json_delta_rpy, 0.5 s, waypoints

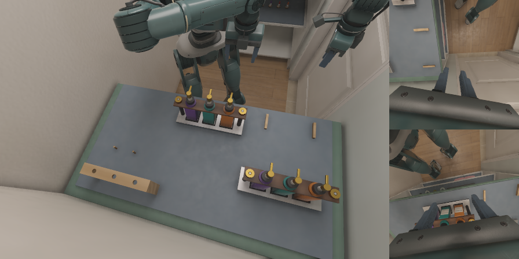R 301 -7 245, 0 0 -100, 57 82 0, 80. L 438 240 245, 0 0 -100, -60 80 0, 27. Base. Camera 729 -301 783, -40 7 -91, 37 92 -9

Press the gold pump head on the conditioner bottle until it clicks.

{"right": {"position": {"x": -3.1, "y": 5.8, "z": -0.4}, "rotation": {"roll": 0.3, "pitch": 0.1, "yaw": 0.0}}, "left": {"position": {"x": 0.0, "y": -0.5, "z": -0.3}}}
